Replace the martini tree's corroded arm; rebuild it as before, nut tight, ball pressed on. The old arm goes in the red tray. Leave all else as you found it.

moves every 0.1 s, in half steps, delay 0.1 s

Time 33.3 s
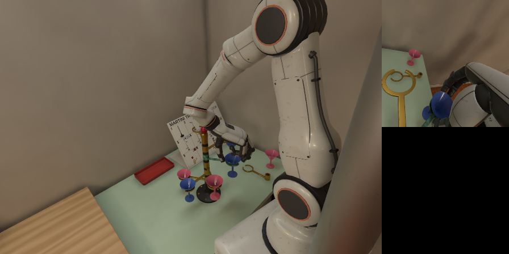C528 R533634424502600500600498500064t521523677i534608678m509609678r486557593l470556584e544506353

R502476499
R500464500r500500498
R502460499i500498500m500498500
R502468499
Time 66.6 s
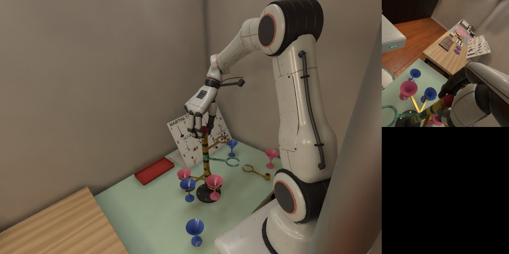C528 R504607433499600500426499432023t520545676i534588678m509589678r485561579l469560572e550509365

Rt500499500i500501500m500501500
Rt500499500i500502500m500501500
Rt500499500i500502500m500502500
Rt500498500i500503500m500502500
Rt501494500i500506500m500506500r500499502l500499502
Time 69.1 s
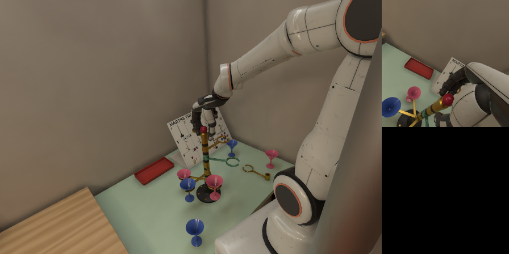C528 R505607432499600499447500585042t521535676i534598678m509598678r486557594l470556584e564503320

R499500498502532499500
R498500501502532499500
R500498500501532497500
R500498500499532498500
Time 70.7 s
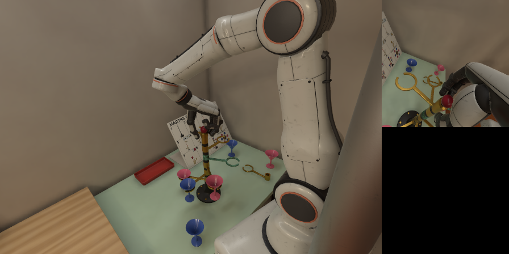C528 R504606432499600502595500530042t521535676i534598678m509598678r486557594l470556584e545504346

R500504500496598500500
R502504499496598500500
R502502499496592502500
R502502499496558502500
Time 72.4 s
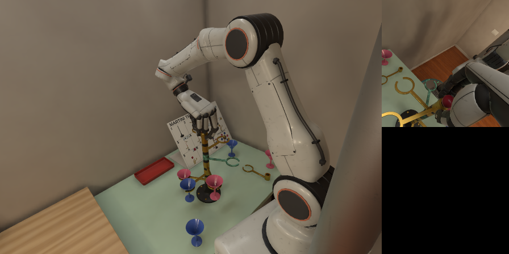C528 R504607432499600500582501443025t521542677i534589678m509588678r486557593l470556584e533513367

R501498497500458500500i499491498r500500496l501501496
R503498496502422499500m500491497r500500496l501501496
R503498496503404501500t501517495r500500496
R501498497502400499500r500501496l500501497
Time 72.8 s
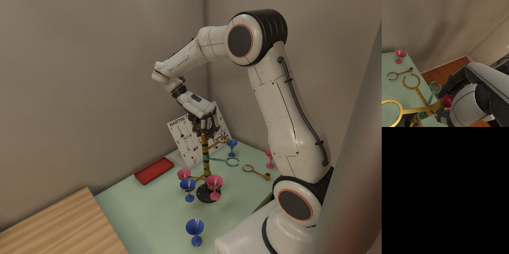C528 R504607432499600500595501470023t522544676i534588678m509587678r486557588l470557579e534511362

R501496497502400499500r500501496l500501497
R501496497502402499500
R503498496501402502500r499501497l500501497
R502498495501400502500
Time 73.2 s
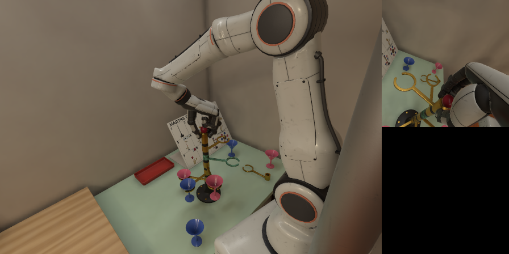C528 R504607432500600500590501543022t522544676i534588678m509587678r486558583l470558575e545504346

R502496495503402501500
R502496495503404501500i498491497r500502498l500501499
R502498495504418503500
R502498495502430504500
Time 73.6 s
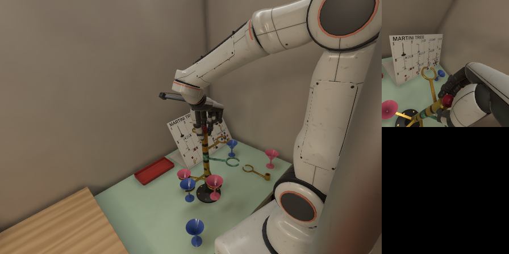C528 R504607432500600499537501593022t522544676i534588678m509587678r486559581l469559573e561502330

R502498495501438502500r499502499
R503498496501450502500
R503498496502460504500
R502498495502466504500
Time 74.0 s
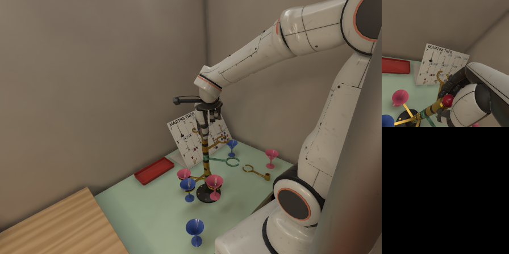C528 R505607432501600500490500600022t521545676i534589678m509588678r485561579l469560572e566503321

R503498496499468503500
R503498496498468501500
R503498496498466501500t501515496m500489495
R503498496501468502500
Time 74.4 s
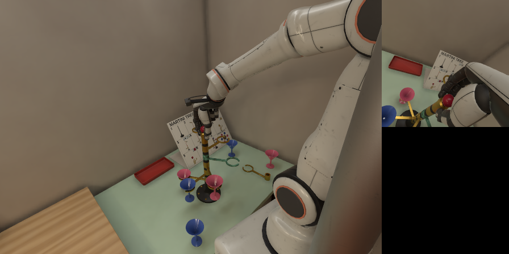C528 R505607432500600500465500594022t521545676i534589678m509588679r485561579l469560572e566503319

R503498496499468503500
R503498496498468501500
R503498496498466501500
R503498496498466501500
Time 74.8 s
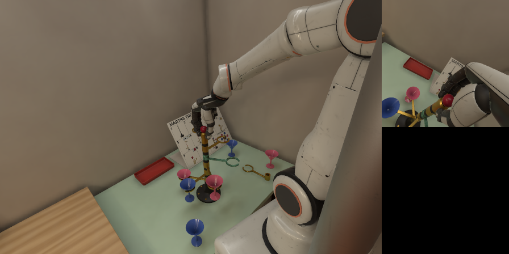C528 R504607432500600500442500582022t521545676i534589678m509588678r485561579l469560572e564503320

R503498496499464503500
R503498496499458503500
R503498496498452501500
R503498496498448501500
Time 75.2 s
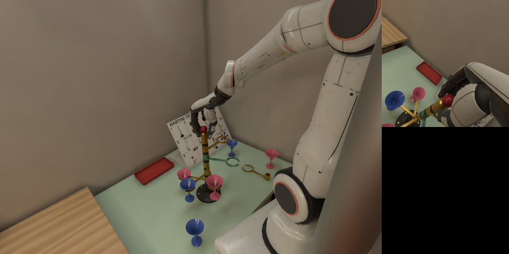C528 R504607432499600501422499562022t521545676i534589678m509588678r485561579l469560572e561502324

R503498496498442501500
R503498496498430501500
R504498498496420502500
R504498498496410500500
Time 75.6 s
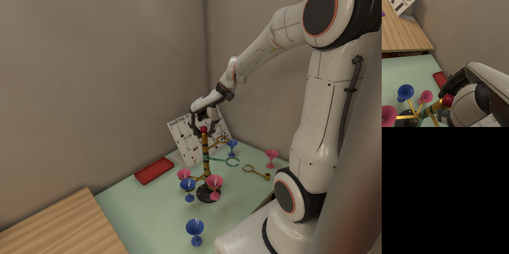C528 R504606432499600502402499522022t520545676i534588678m509588678r485561579l469560572e558502337

R504498498497404499500
R504498498497402499500
R504498498495408498500
R502498499495444498500
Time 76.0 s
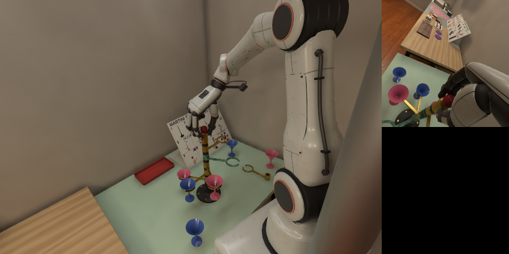C528 R504606433498600502412500453022t520545676i534588678m509588678r485561579l469560572e553506357

Rt504516496
hold
hold
Rt502508498i499495499m499495498
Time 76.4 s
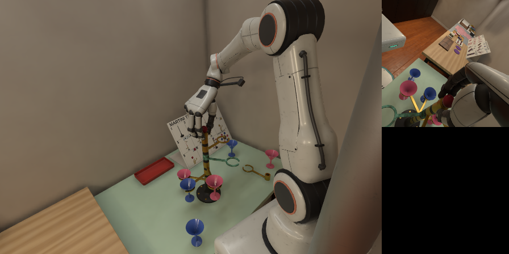C528 R504606433498600501426499433022t520544676i534588678m509588678r485561579l469560572e550508365

Rt499500500i500500501m500500501
Rt500499500i500501500m500501500
Rt500499500i500502500m501502500
Rt501498500i500502499m500502499
Rt501497500i500503500m500502500
Rt501492500i500508500m500509499r500498505l501497503
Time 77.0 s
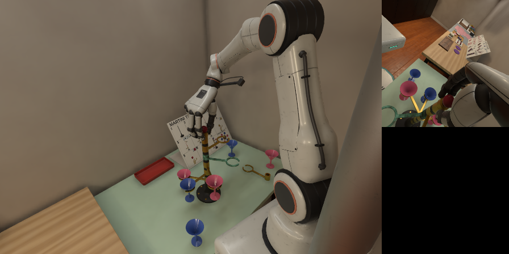C528 R504606433499600500426499433027t520542676i534590678m509591678r485561579l469560572e550509365

Rt501494500m500509499l500498504
Rm500506500r500497510l501497508
Rm500501500r500499506l500499505
R501498497500522500500m500499500r500500505
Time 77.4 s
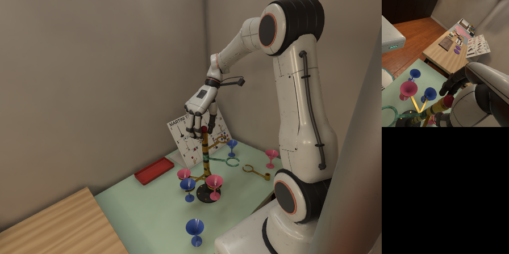C528 R505606433499600500426499433042t521535676i534598678m509600678r486559585l469557577e550509365

R503498496500562500500r500500503l501500502
R503498496500590500500r500500503l501500502
R503496496501600502500r500500503l501500502
R503496496504596503500r500499502l500500503
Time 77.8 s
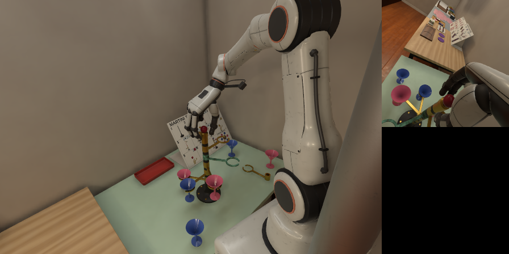C528 R505607432500600499406500466042t521535676i534598678m509599678r486558591l469556581e554505356

R503496496504588500500r500499502
R500498496504582500500l501500502
R501498497505568502500l501499501
R501496497504558503500
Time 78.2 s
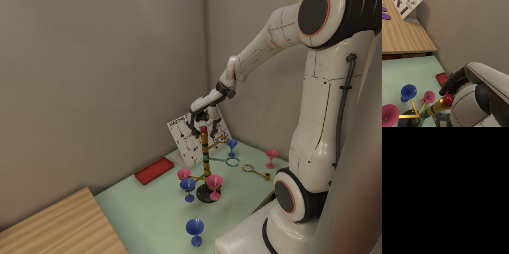C528 R504607432500600498405500532042t521535676i534598678m509599678r486557594l469556584e558502335

R501496497503552501500
R500498500504548498500
R500498500504540498500
R499498498502536499500
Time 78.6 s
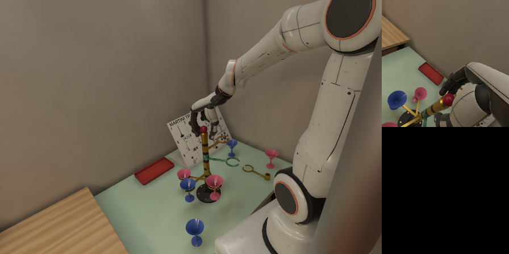C528 R505607432499600499426500567042t521535676i534598678m509599678r486557594l470555585e561502324

R499498498502534499500
R500498500502532499500
R500498500502532499500
R499498498500532500500
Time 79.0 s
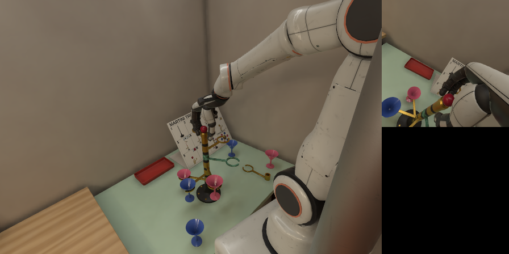C528 R505607432499600499447500585042t521535676i534598678m509599678r486557594l470555585e564503319

R499498498500532500500
R500498500502532499500
R500500500502534499500
R500500500501534497500
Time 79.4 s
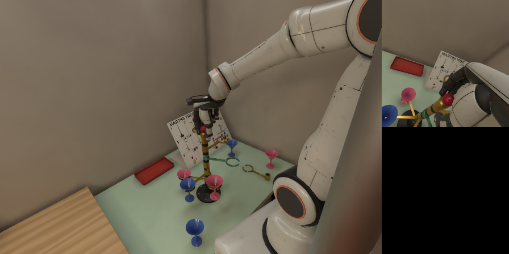C528 R505607432498600499470500595042t521535676i534598678m509599678r486557594l470555585e566503318

R500500500499534498500
R498498501499540498500
R500500500499552498500
R501500502499560498500
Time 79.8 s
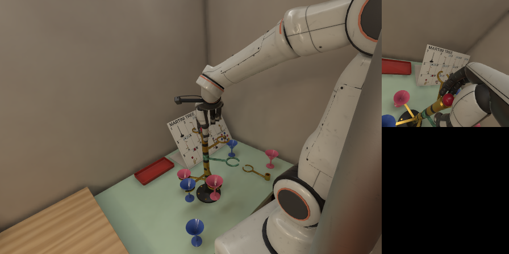C528 R505606432498600500498500600042t521535676i534598678m509599678r486557594l470555585e567503321

R499500503499572498500
R498500501499586498500
R498502501498594496500
R498502501496598497500
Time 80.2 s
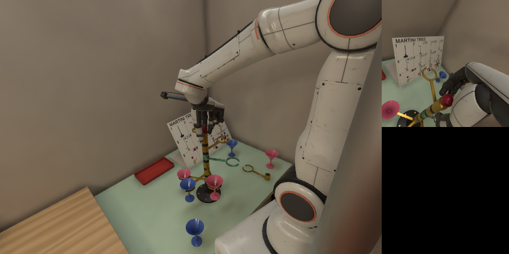C528 R504606432498600501550500586042t521535676i534598678m509599678r486557594l470555585e559502332

R500504500496598500500
R500504500496596500500
R503504501495598498500
R500504500495600498500
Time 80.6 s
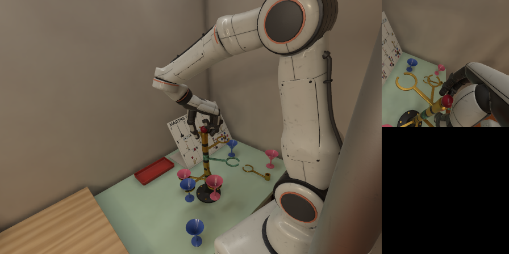C528 R504606432498600502595501530042t521535676i534598678m509599678r486557594l470555585e543505348

R500504500496600500500
R502502499496598502500
R504502498496576502500
R502500499496536502500
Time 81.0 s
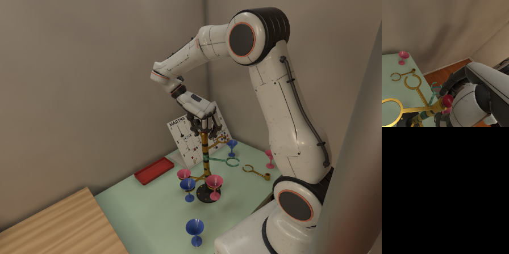C528 R504606432500600502590501457042t521535676i534598678m509599678r486557594l470555585e533512364

R501500497
hold
hold
Rt500505500i500494500m500495500
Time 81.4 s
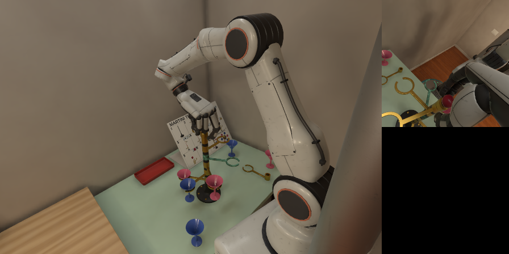C528 R504607432499600500582501443042t521535676i534598678m509599678r486557594l470555585e533513367

Rt500511500i500488500m500489500
Rt500511500i500488500m500489500
Rt500511500m500488500
Rt500498500i499500500m500499500
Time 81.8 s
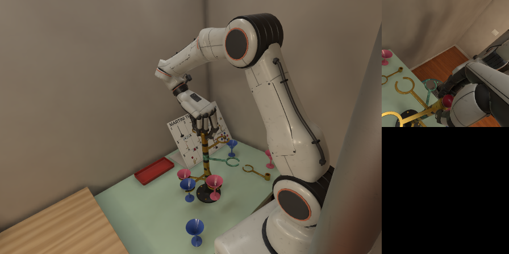C528 R504607432499600500582501443025t521542677i535589679m509589678r486557594l470555585e533513367

Rt501506497i498495498m499498498r500500498l500501499
Rt502514495i498491497m499495496r500500496l501500496
Rt502517495i499490497m499493497r500500496l501501496
R502498499500478500500r500500496l501501496
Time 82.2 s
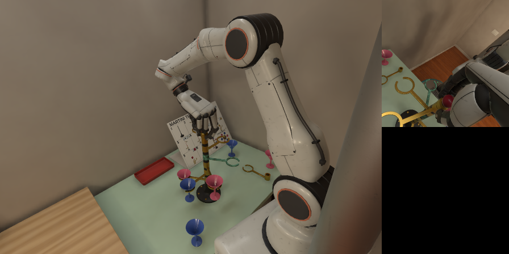C528 R504607432499600500582501443024t521543676i534588678m509588677r486557591l470556582e533513367

R503498496500438500500t502516496r500500496l501501496
R503496496502410499500t501516496i498490497r500501496
R503496496503404501500t501518495m500494498r500501496l500501497
R501496497502402499500r500501496l500501497
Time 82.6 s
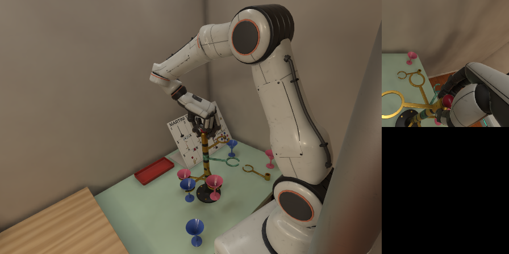C528 R504607432499600500599501489022t522544676i534588678m508587677r486557587l470557578e535510360

R501496497502402499500r500501496l500501497
R503496496502402499500
R503496496503402501500t500517495i498489497m500493497r500501497l500501497
R503496496501402502500
